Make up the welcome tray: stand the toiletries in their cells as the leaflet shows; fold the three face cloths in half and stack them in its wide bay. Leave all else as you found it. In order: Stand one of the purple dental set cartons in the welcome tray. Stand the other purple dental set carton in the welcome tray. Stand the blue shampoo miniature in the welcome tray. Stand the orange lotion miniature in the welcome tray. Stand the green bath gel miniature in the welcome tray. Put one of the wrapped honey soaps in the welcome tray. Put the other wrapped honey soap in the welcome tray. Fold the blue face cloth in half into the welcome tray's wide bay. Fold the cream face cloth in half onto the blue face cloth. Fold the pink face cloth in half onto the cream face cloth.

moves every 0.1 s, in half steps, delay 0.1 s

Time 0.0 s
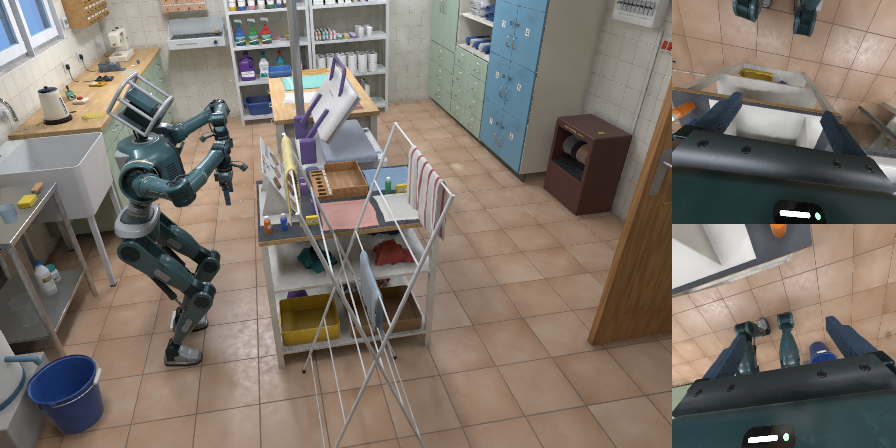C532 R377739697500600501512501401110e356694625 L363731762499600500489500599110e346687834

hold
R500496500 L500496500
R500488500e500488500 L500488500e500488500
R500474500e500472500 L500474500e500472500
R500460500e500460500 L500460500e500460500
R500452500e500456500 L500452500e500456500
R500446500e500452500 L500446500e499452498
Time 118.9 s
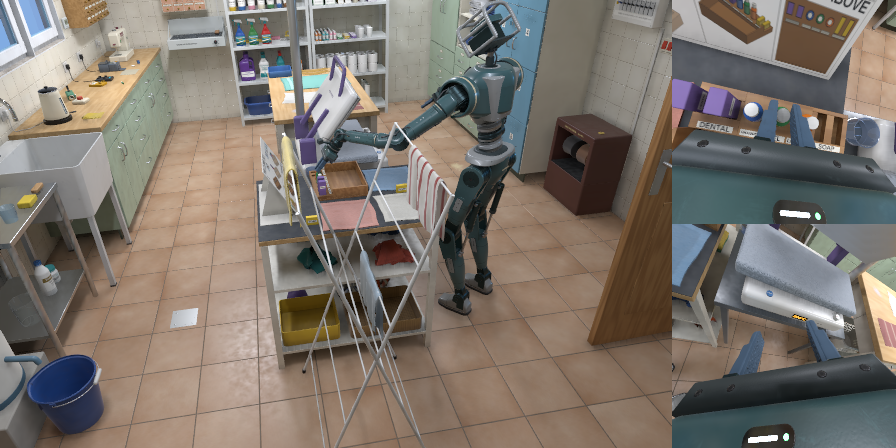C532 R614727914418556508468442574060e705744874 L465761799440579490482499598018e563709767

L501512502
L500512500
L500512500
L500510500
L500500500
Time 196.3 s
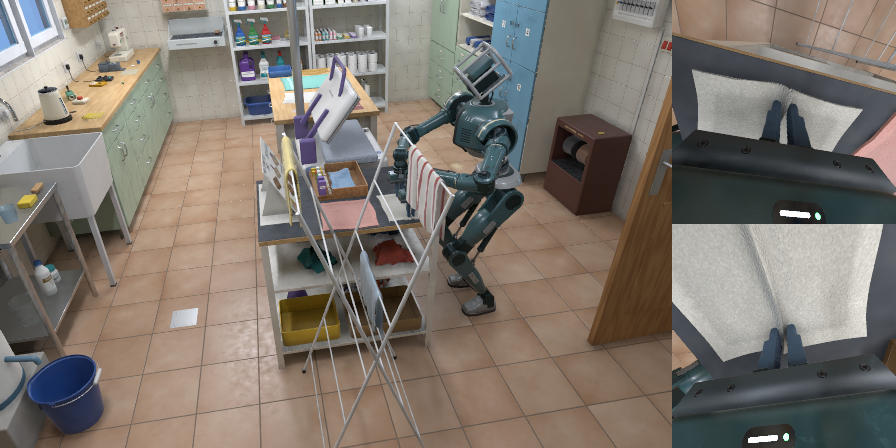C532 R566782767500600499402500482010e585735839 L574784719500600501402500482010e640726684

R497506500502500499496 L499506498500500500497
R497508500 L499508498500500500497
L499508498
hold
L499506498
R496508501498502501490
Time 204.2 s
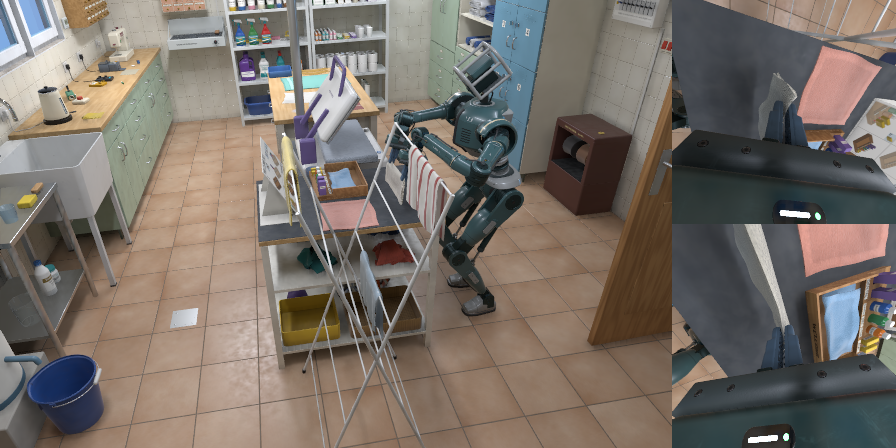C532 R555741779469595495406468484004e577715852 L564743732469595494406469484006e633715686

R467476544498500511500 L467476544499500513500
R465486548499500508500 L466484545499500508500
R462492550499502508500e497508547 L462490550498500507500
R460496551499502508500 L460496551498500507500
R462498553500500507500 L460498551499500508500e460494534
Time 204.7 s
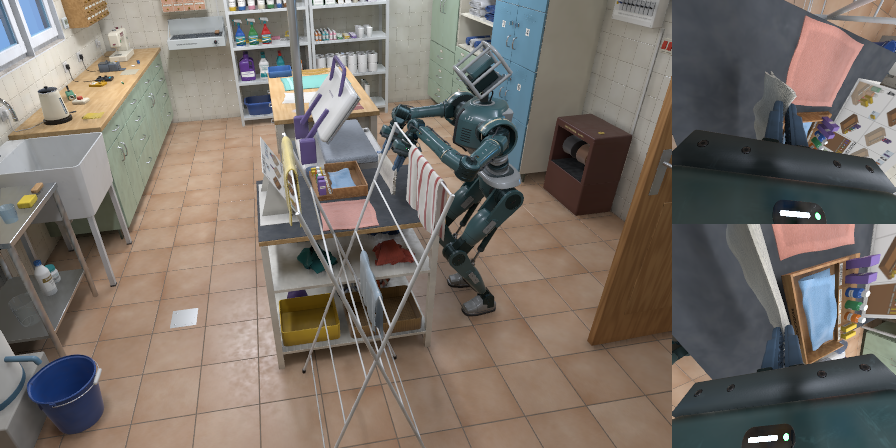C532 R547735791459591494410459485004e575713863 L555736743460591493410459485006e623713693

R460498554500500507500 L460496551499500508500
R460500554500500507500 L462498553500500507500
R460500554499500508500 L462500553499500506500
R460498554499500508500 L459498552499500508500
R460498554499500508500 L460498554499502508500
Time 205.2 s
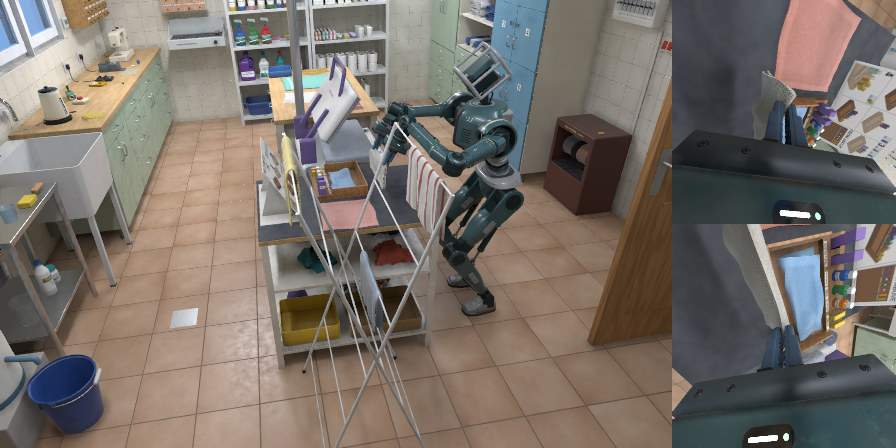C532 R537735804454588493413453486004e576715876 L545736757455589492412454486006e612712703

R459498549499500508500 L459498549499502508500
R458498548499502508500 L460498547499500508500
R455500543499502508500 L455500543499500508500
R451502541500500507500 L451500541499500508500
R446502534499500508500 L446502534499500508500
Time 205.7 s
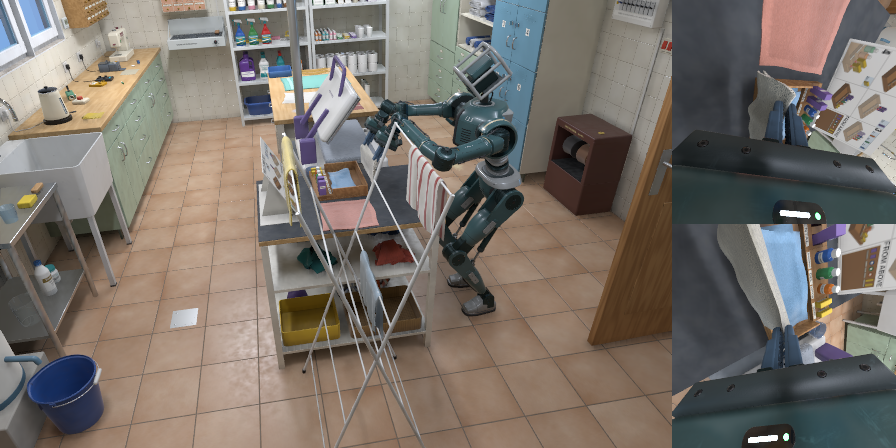C532 R526734817448585492416447487004e578716887 L534736770448585491416448487006e604711715

R444502531498500511500 L442502530500500510500
R440502526498500511500 L439502525500500510500
R439504525500500510500 L438502523500500510500
R438504520500500510500 L438504520497500510500
R437506516500500510500 L437504516497500510500
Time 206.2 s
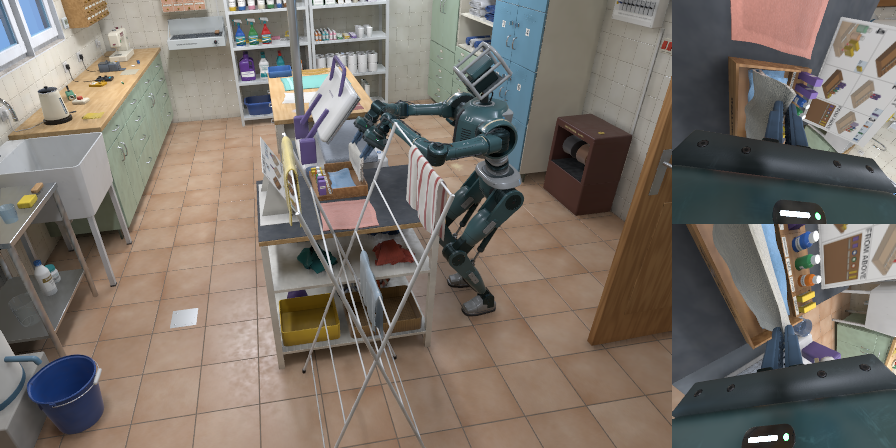C532 R511735825441581491420441487004e579717890 L519737778442581491420441487006e598711727

R438508510498500511500 L437504509498500511500
R436510507498500511500 L436508504500500510500
R437510502498500511500 L436510500498500511500
R439510498498500511500 L436510497498500511500
R445510496498500511500 L441510494498500511500
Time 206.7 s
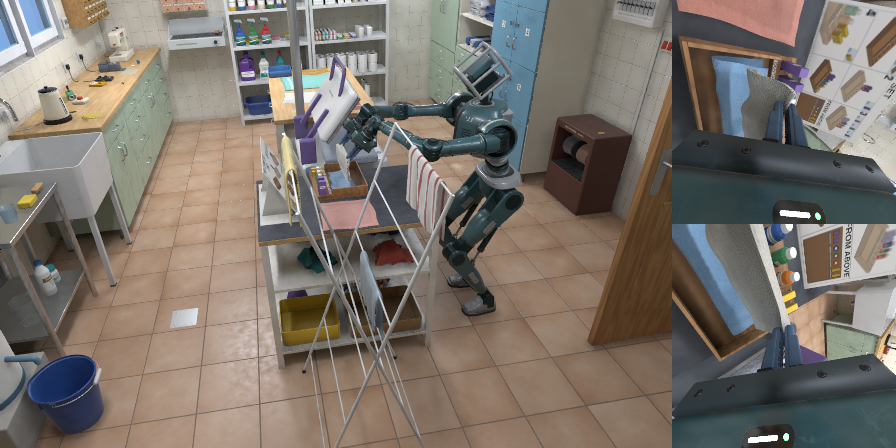C532 R494737827435575490426434488004e578717886 L503738780436576489425435488006e595710739

R452508495499500508500 L451510494499500508500
R464506494499500506500 L464506494499500506500
R473504497499500506500 L474504494501500504500
R487502499 L485500496
R496500501
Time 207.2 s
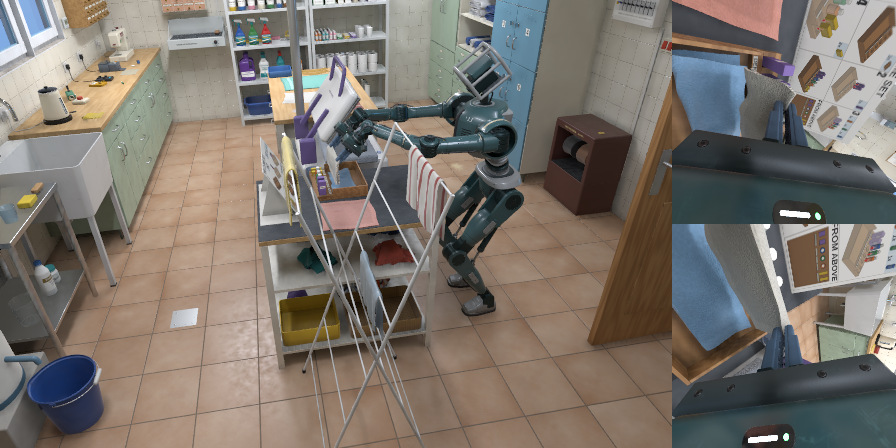C532 R483739826430571489430430489004e577718879 L491741779431572489429430489006e594710748

L500500500
hold
hold
hold
hold
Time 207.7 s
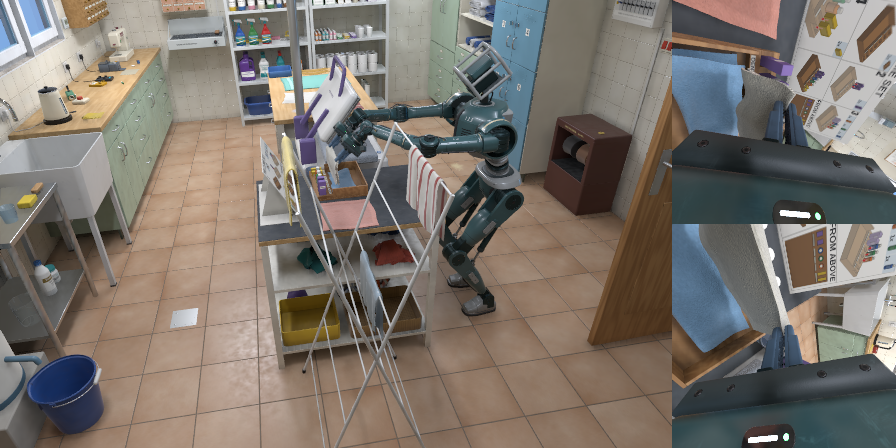C532 R482739826430571489430429489004e577718879 L491741779431571489430430489006e594710749

hold
hold
hold
hold
hold
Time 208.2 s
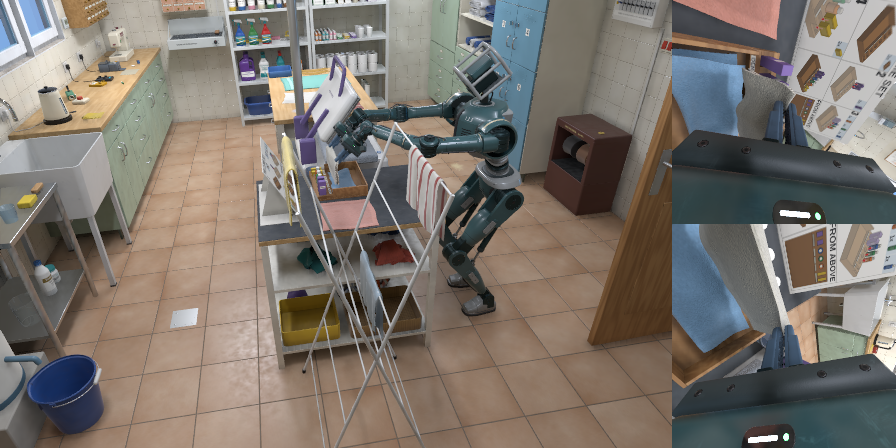C532 R482739826430571489430429489004e577718879 L491741779431571489430430489006e594711748

hold
hold
hold
hold
hold
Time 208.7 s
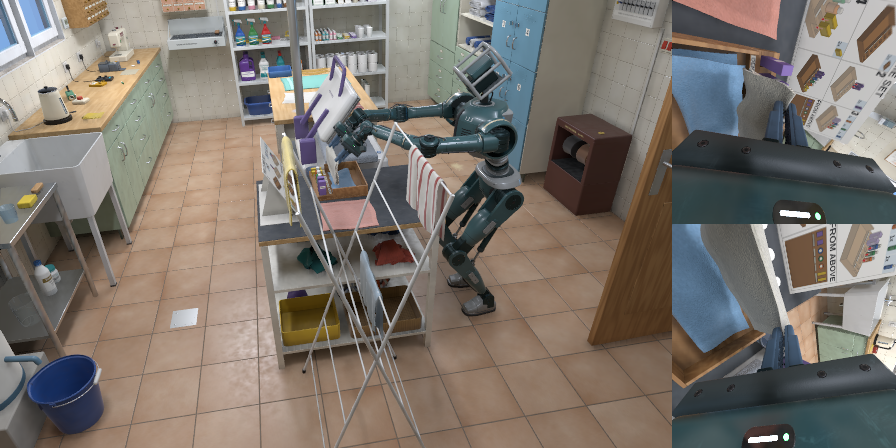C532 R482739826430571489430429489004e577718879 L491741779431571489430430489006e594711748

hold
hold
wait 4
R500504500 L499504498
R499508498 L499508498
R497514500 L497514500498500501500
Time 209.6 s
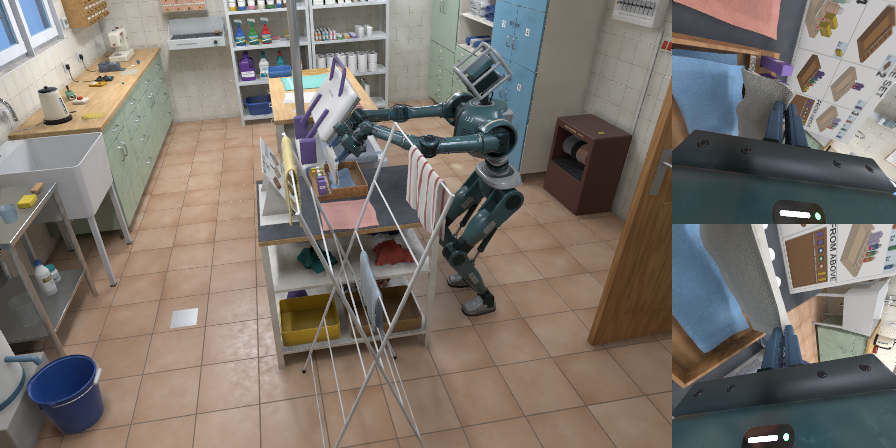C532 R482739826430571489430429489004e577718879 L490741779431571489430430489006e594711748

R497518500 L497516500
R497522500 L494522499
R497524500 L496524498
R499526498 L497526500
R502524499 L500524500
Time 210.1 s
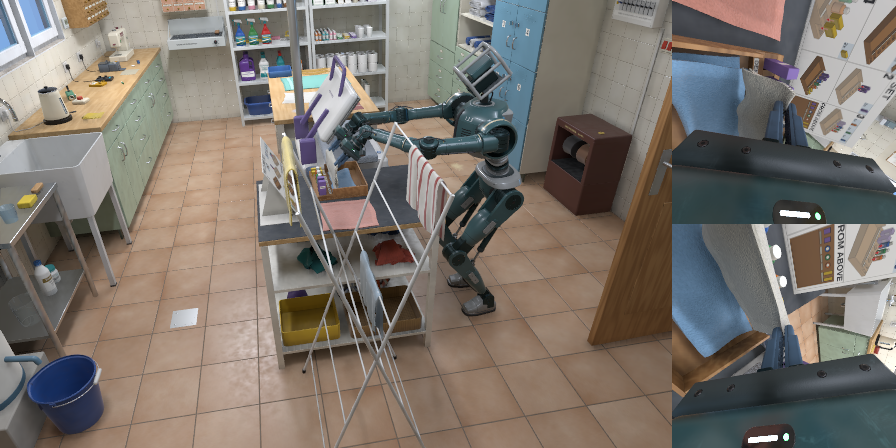C532 R481745826430571489430429489004e577720878 L490746779430571488430429489006e594713749

R506524501 L504524499e502506489
R510522503 L508524501
R514522502500498500500 L511522502
R515520504 L515522504
R517522503 L518520501
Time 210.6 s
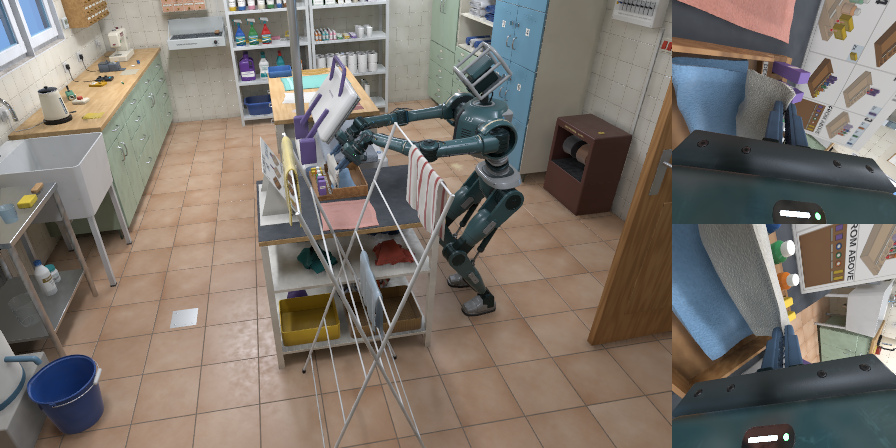C532 R484751826430571489430429488004e578723880 L491752779430571488430429489006e594715747

R517518503 L518518501
R518520504499500498500 L520520503
R518518504 L520520503500500497500
R520518503500500497500 L520518503
R521518505 L520518503500500497500
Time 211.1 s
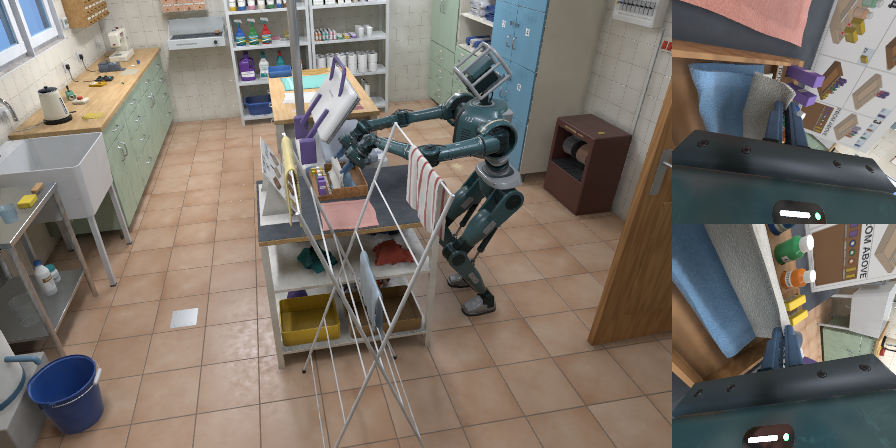C532 R488756827431571488429430489004e579727885 L496757780431571489429430489006e595719742

R520518503 L520518503
R520516503499500498500 L520518503500500497500
R520518503500500497500 L521518502
R520518503 L521518502500500497500
R520518503500500497500e505502514 L520520503500500497500
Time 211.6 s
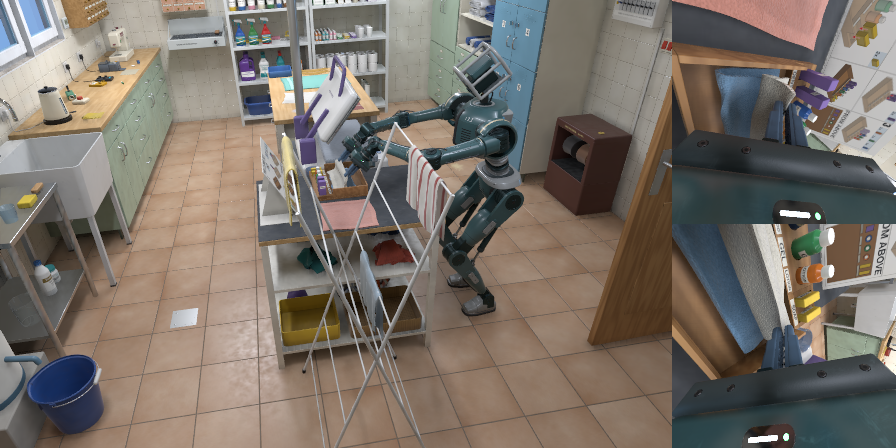C532 R494760828433573489428432488004e581730888 L502762781432573489428431489006e596722738

R520518503500502497500 L518520501500500497500
R520518503500500497500 L520520503500500497500
R520520503500500497500 L520520503499500496500
R520520503500500497500 L520520503501500494500
R520520503500500497500 L518520501
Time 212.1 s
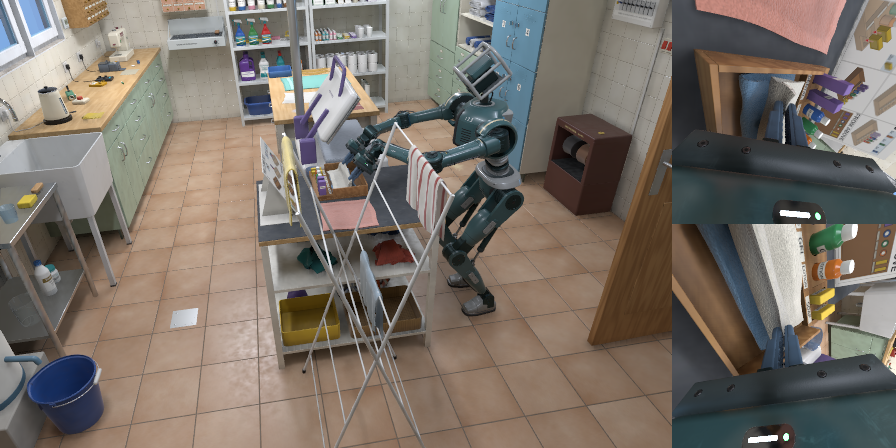C532 R499765829435575489426434488004e583731891 L507767781434575489426434489006e597725736

R517516503500500497500 L517516503500500497500
R514514502500500497500 L514514502
R511512502500500497500 L511510502500500497500
R507508502 L507510500
R504504502
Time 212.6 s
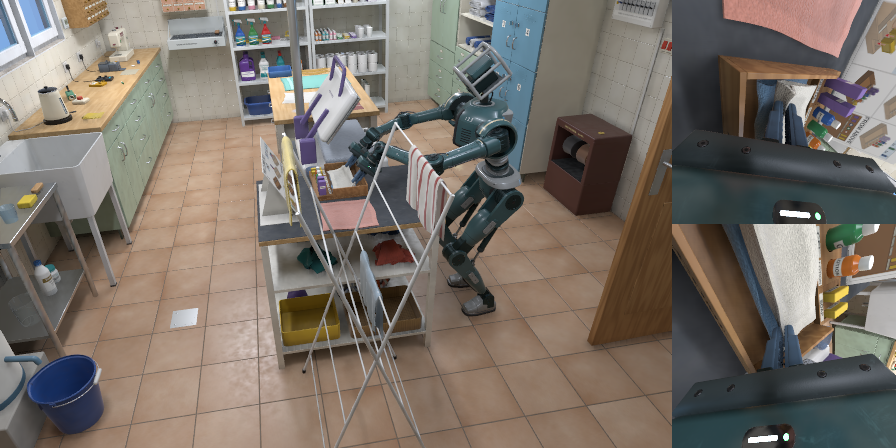C532 R503769829436576490425436488004e584733893 L511771782436576490424435488006e598727734

L501502502
R500500500
hold
R499500498500500500520 L500500500500500500518
R497498500 L497498500
hold
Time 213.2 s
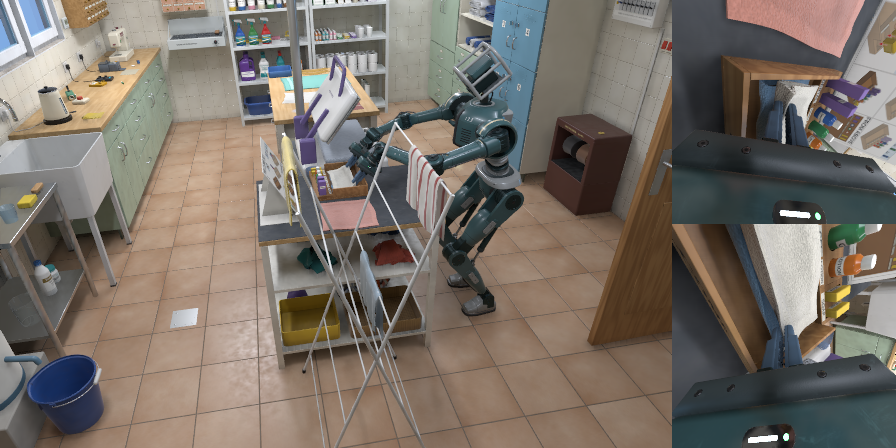C532 R503770829436577490424436488009e584733894 L511771782436577490424436488011e599727734

R497496500 L496496501
R497498500
R497498500
L500500500
hold
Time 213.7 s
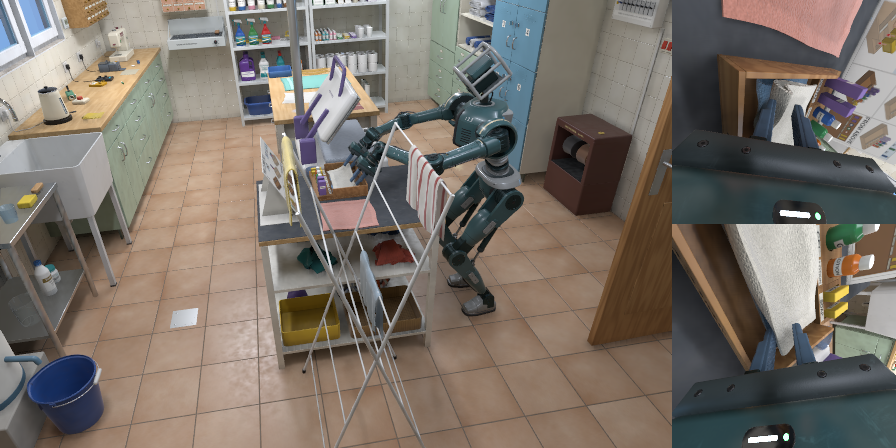C532 R502769829436577490424436488024e584733893 L510771782436576490424436488024e598727734

hold
R503496500 L503496500
R508490501500500500503 L507490500500500500503
R512484503 L513484501
R517480503 L517480503
R517474503500500497500 L520474503
R520468503500500497503 L521468502500500497504
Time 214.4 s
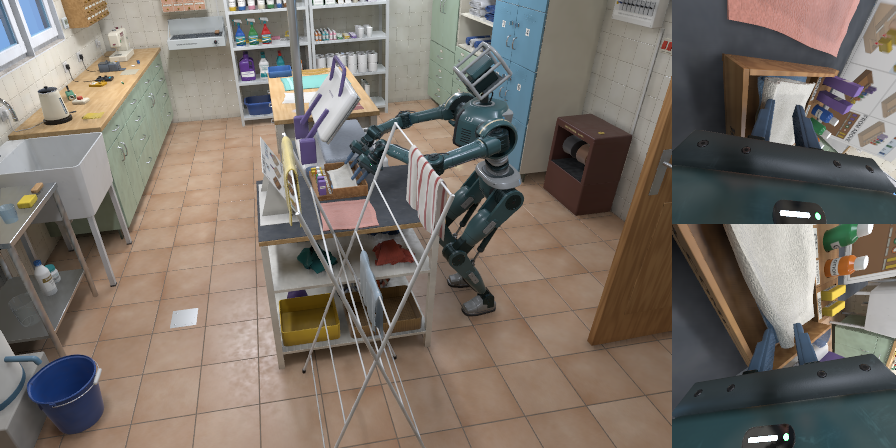C532 R504766830436576490425436488027e584732895 L512768782436576490424436488027e599726732

R520466503502500496500 L520464503
R520466503501500494500 L520464503501500494500
R517464503501500494500 L518466504501500494500
R517466503501502494503 L517466503501500494503
R516470501501500494500 L516468501501500494500
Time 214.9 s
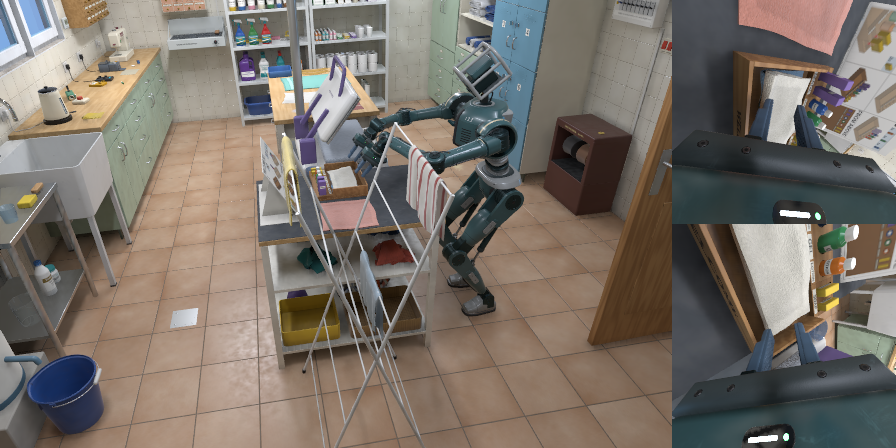C532 R509757830439579490422438487030e584728897 L518759783439579490422438488031e599722730

R511474502501500494500 L514474502501500494500
R508480501 L510480503
R506486501 L507486502
hold
R503498500 L502498499499498498500
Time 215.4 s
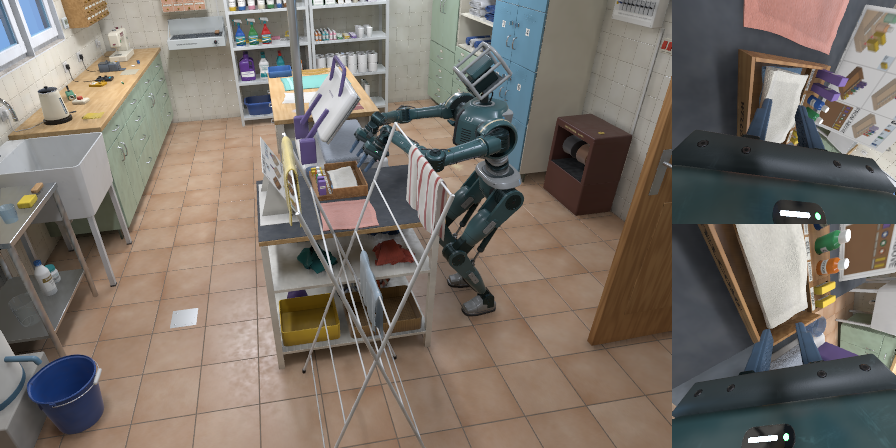C532 R512751831442581491420441487033e583726897 L521753784441581491420441487034e598719729

L500500500
R500500500 Le500494500
hold
hold
R506500495500500497500 L501502492500502497500
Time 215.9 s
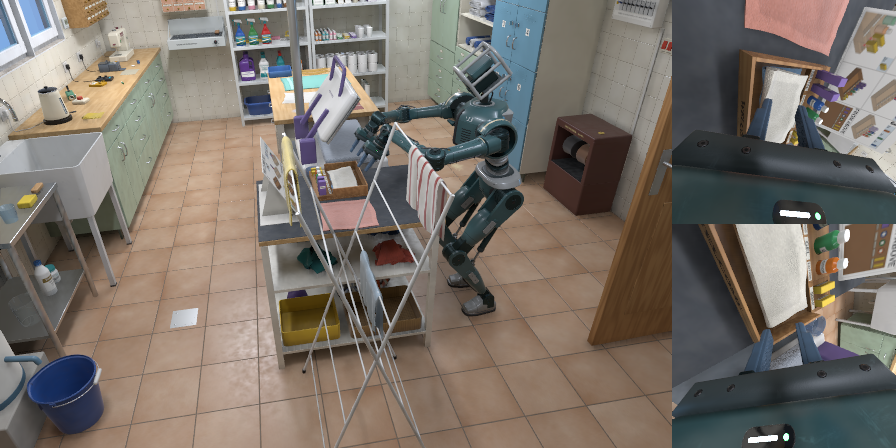C532 R513751831442581491420441487033e583725897 L521752784442581490420441487034e598718730

R513500491501500494500 L501502482502502493500
R520498483501500492500 L503502470502500489500
R527498480502500489500 L505502462502500486500
R536498474502500486500e491488484 L506504451504500482500
R542498469503500483500 L507504445505500479500
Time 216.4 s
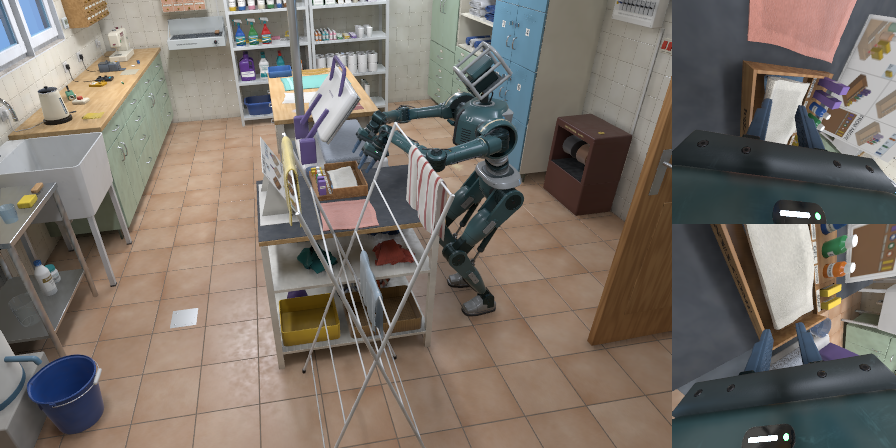C532 R517751828447584492417446487033e582725895 L521753778448585491416447487034e599718727

R542498467503500483500 L508504442504500478500
R544498468503500483500 L508504442504500478500
R542498469503500483500 L506506441504500478500
R541498468503500483503 L506506441504500478500
R540502466503500483500 L505510442504502478500
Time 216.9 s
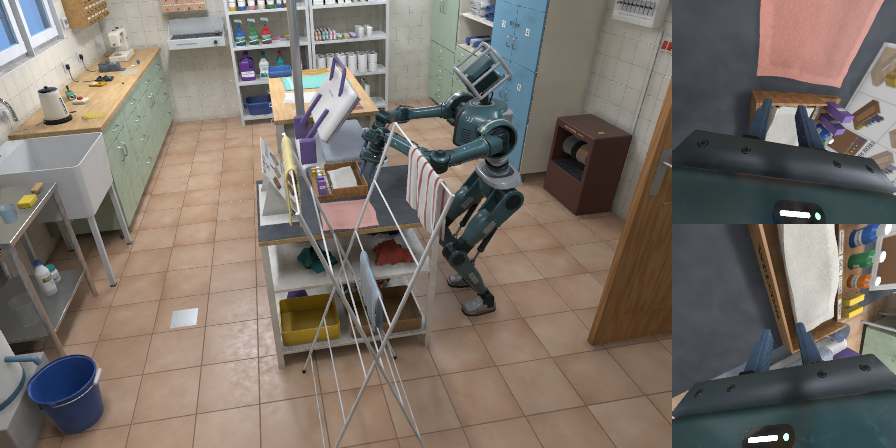C532 R528750820460591494410459485033e580723889 L523754763466594495407465485034e601717721

R540504466503500483505 L505514442503500480500
R540506466501500484500 L505522442503500480500
R540506466502500486504 L503526443503500480500
R540510466502502486500 L502530444501500482500
R538510465502500486504 L501530447503500483500
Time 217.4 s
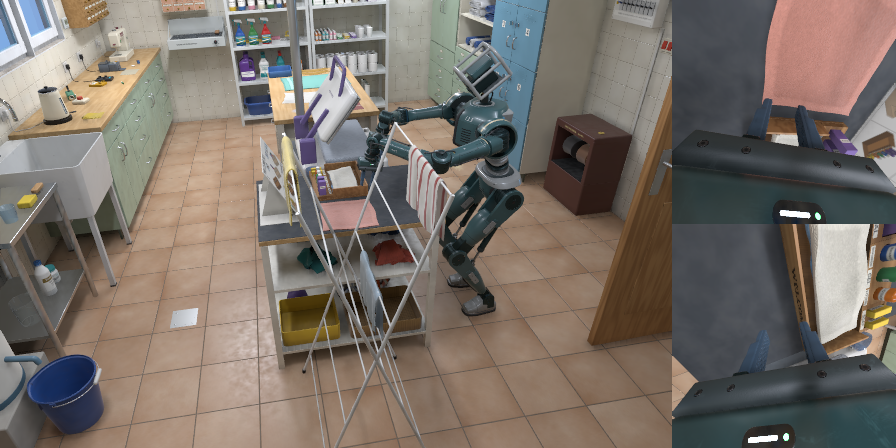C532 R538751811473596496405473484043e578723880 L525759748484599498402484485034e602717720

R538512465501500484500 L501534447503502483500
R538512465501500484503e495492469 L501536450503502483500
R538512465502500486500 L501542457501500487500
R537508466502500486503e495484469 L499546468500500493500
R535508470502500486500e496482474 L499548481500500497500
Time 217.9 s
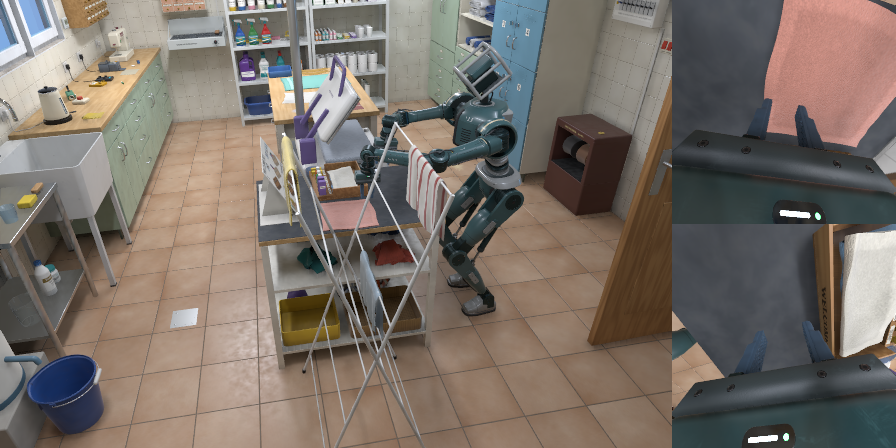C532 R548754802486599498402485484050e577722872 L525768735499600500401499485034e600717724

R527506473502500489500e496476481 L499546491
R520506480501500492500 L499536496
R515504487501500494500 L499526496
R510504493 L499514498
hold
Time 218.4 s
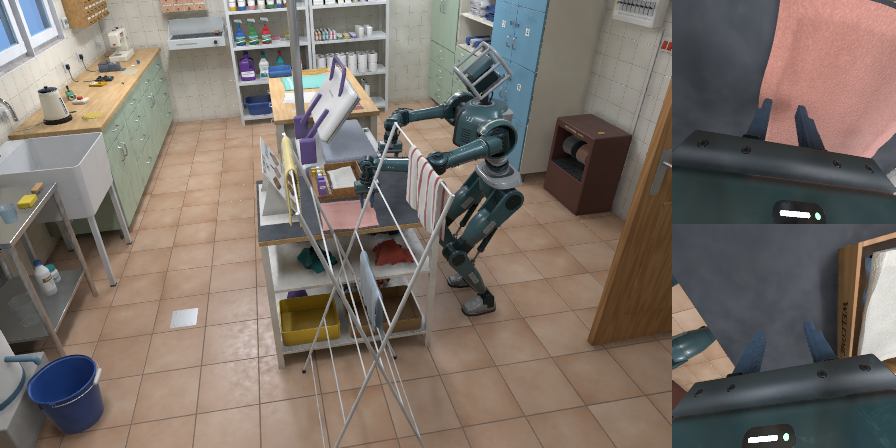C532 R555756796495600500401495484053e576719867 L525778732500600501401500485034e600721726

R500500500
L500500500
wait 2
L500502500
L500504500
L500504500
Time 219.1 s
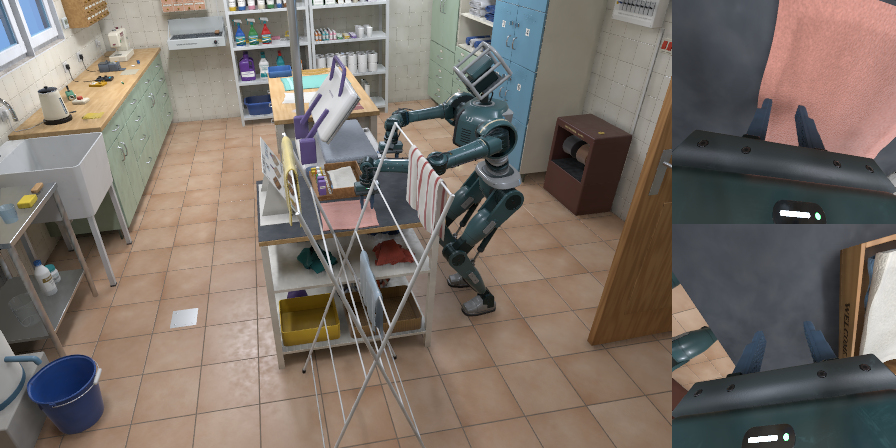C532 R555756796495600499401495484053e576719867 L525779732500600501401500485034e600722726

L500504500
hold
L500504500
hold
L500504500
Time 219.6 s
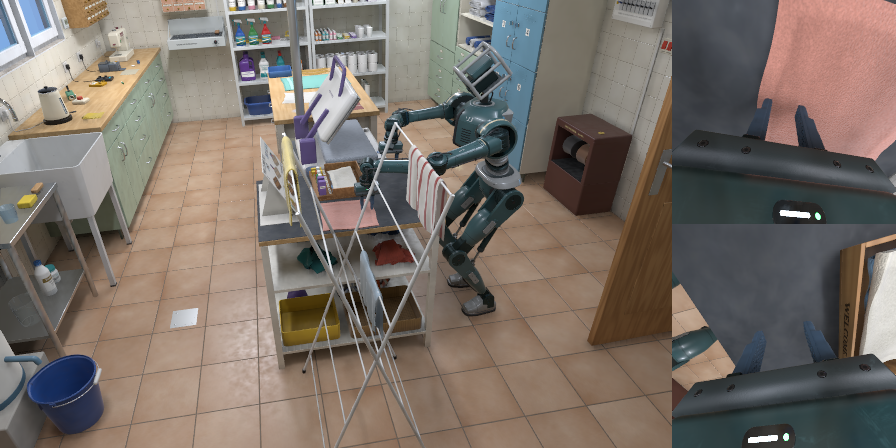C532 R555756796495600499401495484053e576719867 L525780732500600501401500485034e600722726

hold
L500504500
hold
L500504500
L500504500
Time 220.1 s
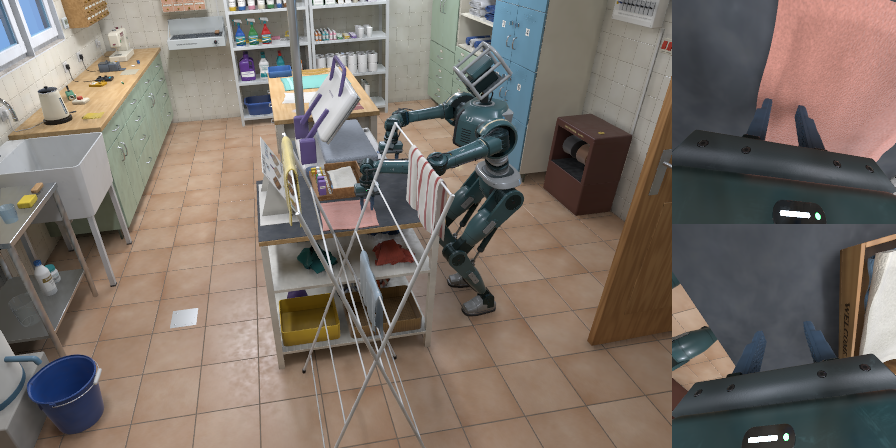C532 R555756796495600499401495484053e576719867 L525781732500600501401500485034e600722726

hold
L500504500
hold
L501504502
L504502502
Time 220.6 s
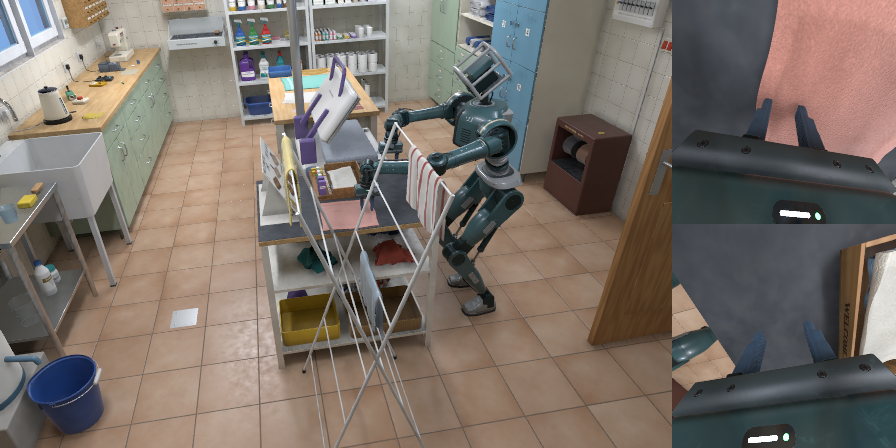C532 R555756796495600499401495484053e576719867 L525782732500600501401500485034e600723726

L510504503
L517504503
L522504504
L528502504
L532504506
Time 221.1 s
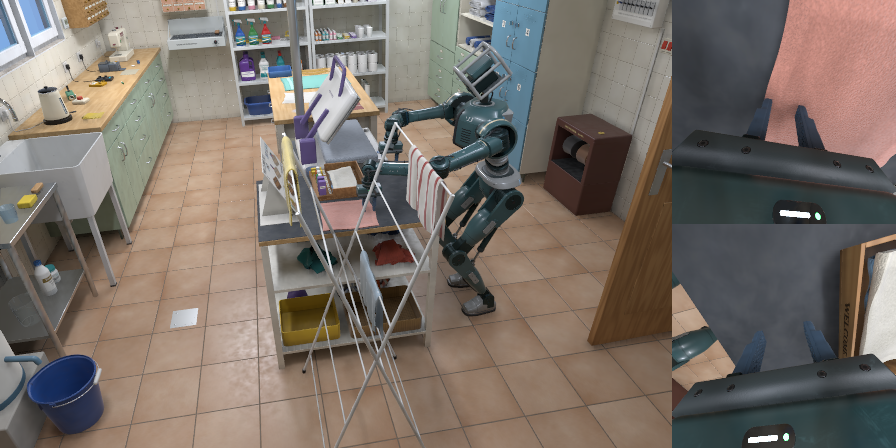C532 R555756796495600499401495484053e576719867 L528783733500600500401500485034e602725721

L534504505
L535502507
L532504506
L532504506
L535504507
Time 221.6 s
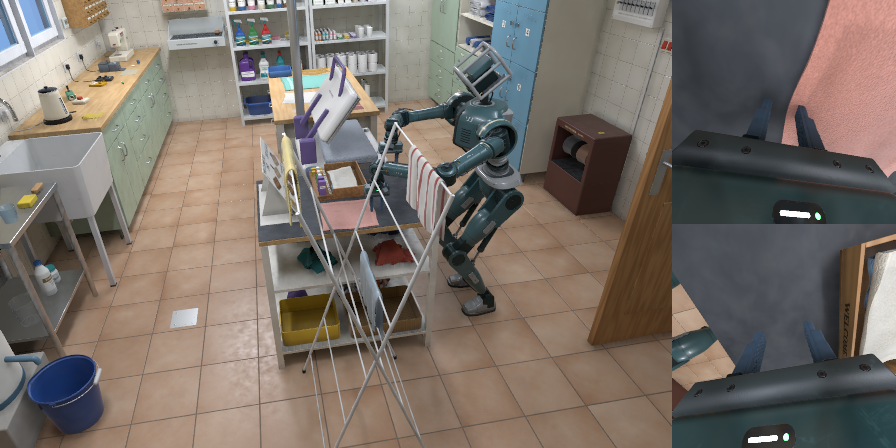C532 R555756796495600499401495484053e576719867 L536784734500600501401500485034e609729712

L535504507
L535504507
L532504506499500498500
L529502506
L524502505
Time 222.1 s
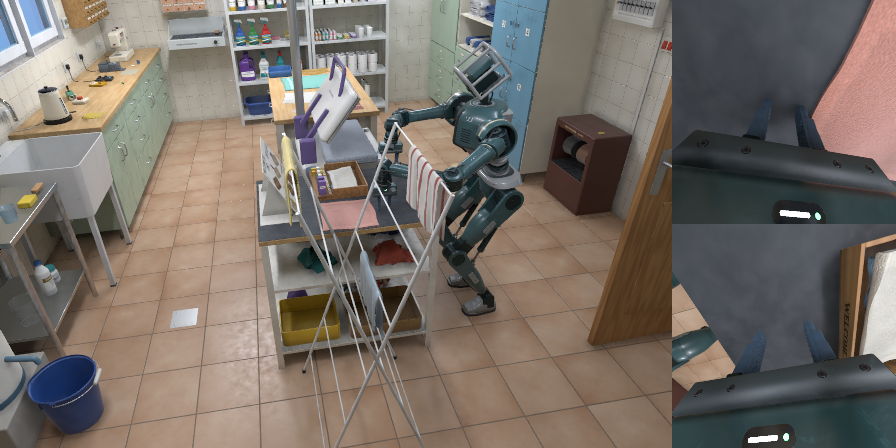C532 R555756796495600499401495484053e576719867 L545784736500600500401500485034e614731706

L518502504
L512502503
L507502502
hold
hold
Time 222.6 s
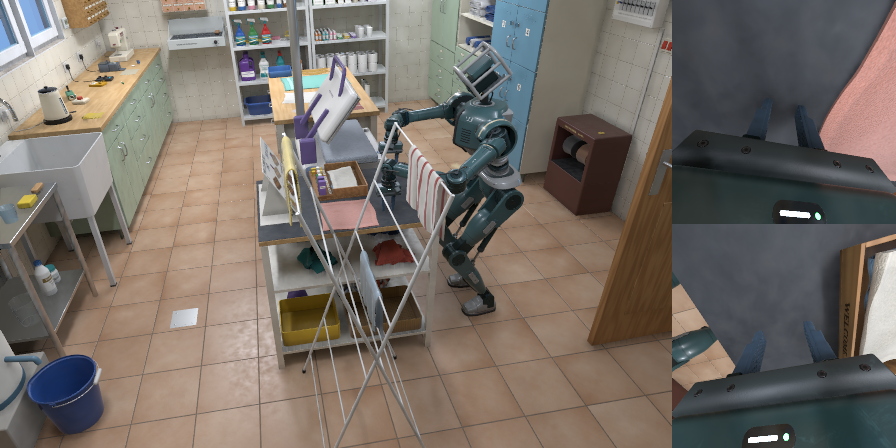C532 R555756796495600499401495484053e576719867 L549785737500600500401500485033e617732703

L497496500500500500503
L494490499500500500504
L489480498
L486474498500500500503
L479472495
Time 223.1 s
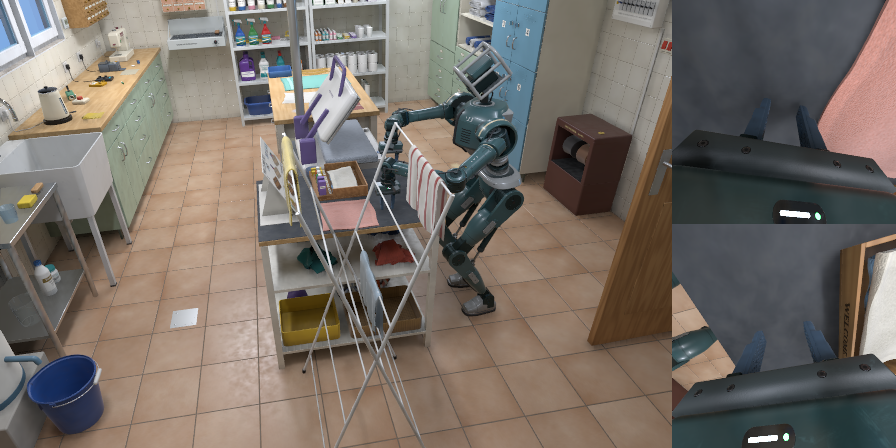C532 R555756796495600500401495484053e576719867 L548782737500600500401500485040e616731704

L472474493
L464480492
L460490492500500500504
L456494490
L456496490
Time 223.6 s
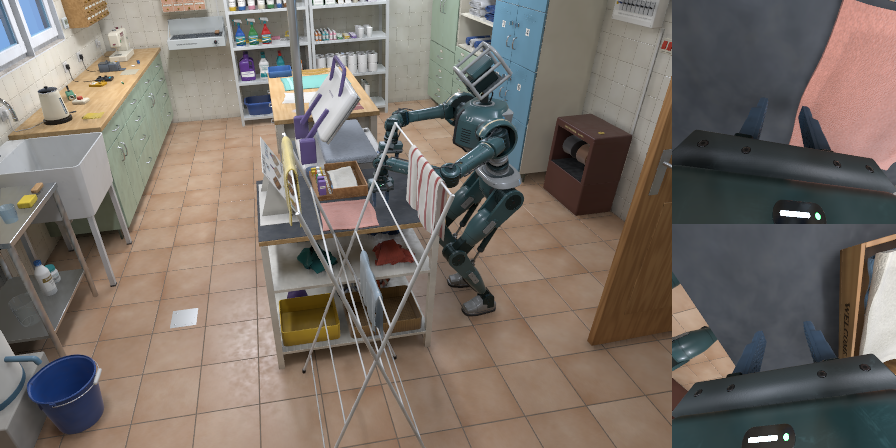C532 R555756796495600500401495484053e576719867 L539777735500600500401500485044e611728709

L454496491
L454498491500500500504
L455500493
L458504493
L469510495
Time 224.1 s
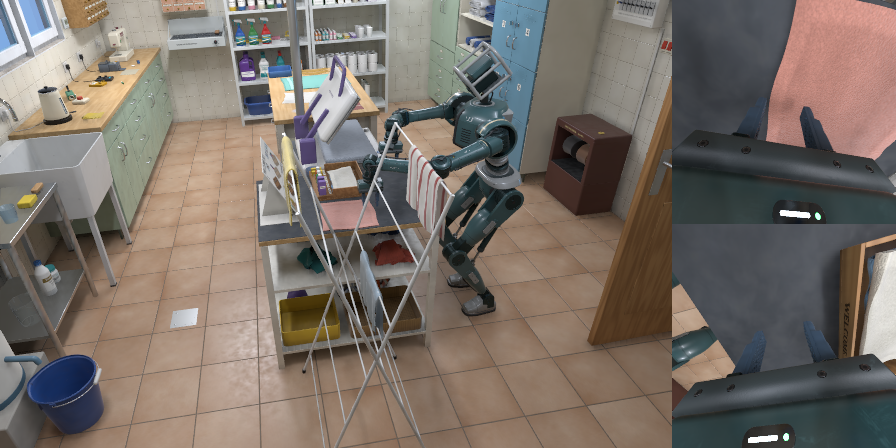C532 R555756796495600500401495484053e576719867 L528777733501600500401501485048e603723720

L482518496
L489520495
L493518498
L497510500
hold
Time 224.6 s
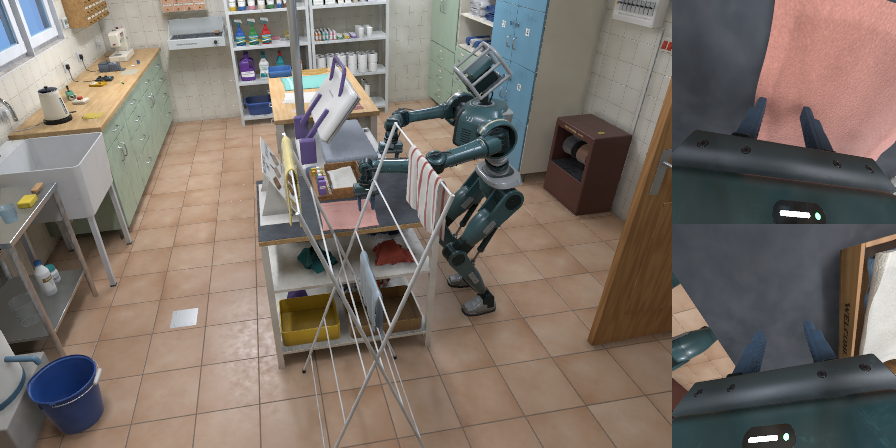C532 R555756796495600500401495484053e576719866 L524781732501600500401501485048e599722729

hold
hold
L500502500
L500506500
L500508500
L500508500
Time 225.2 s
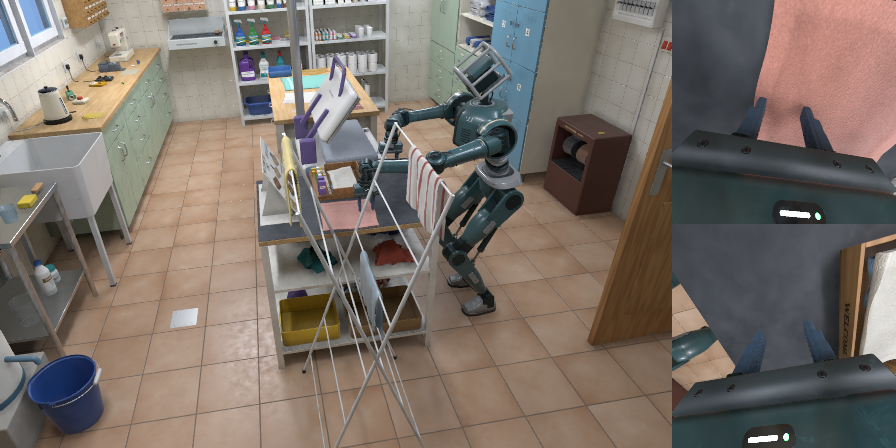C532 R555756796495600499401495484053e576719867 L524781732501600500401501485048e599722729

L500506500
L500506500
L500506500
L500508500
L500508500
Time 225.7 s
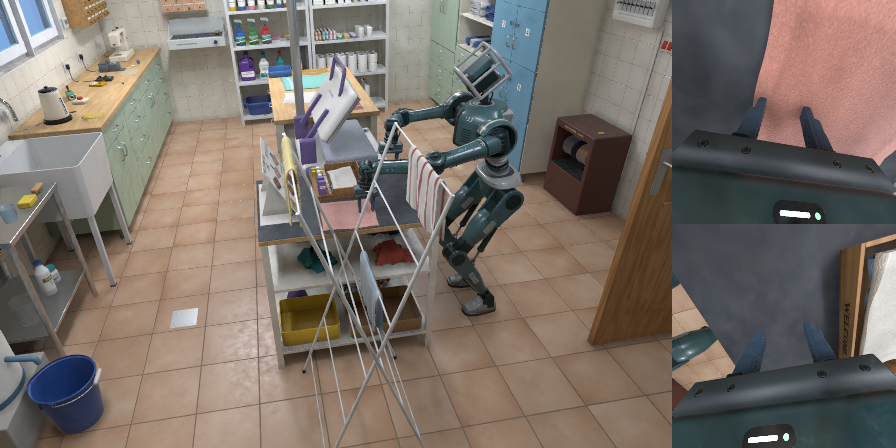C532 R555756796495600499401495484053e576719867 L524783732501600500401501485048e599723730

L500508500
L500508500
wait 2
L500508500
hold
L500508500500500500493
hold
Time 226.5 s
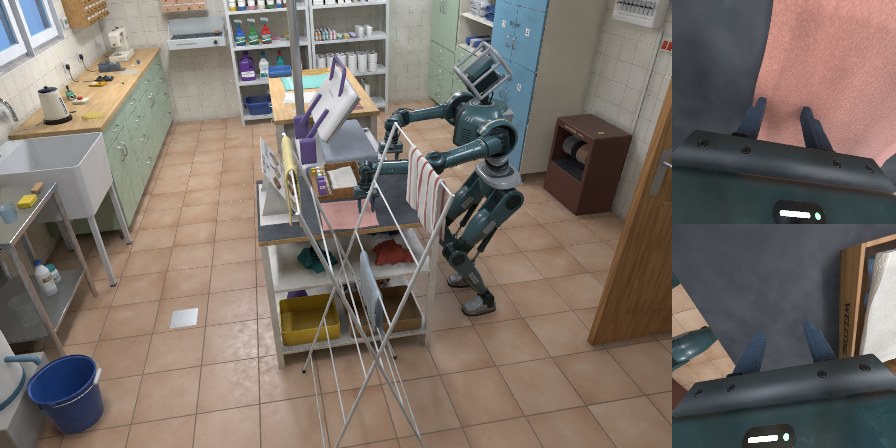C532 R556756796495600499401495484053e576719867 L524784732501600500401501485048e599723730

hold
hold
L500508500500500500495
hold
L500508500500500500494
